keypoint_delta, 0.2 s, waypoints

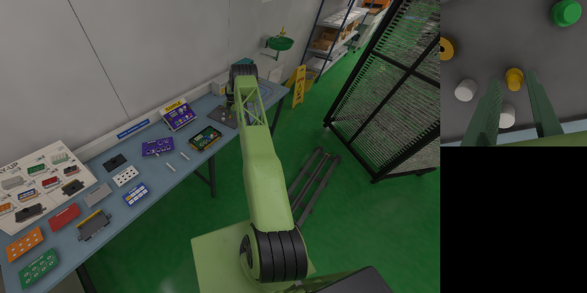R 84 914 1137, 0 100 1, 82 0 -58, 31. Base. Camera 934, 0 75 66, 100 0 0

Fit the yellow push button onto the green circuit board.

R500503500496501503504501497 B500500500
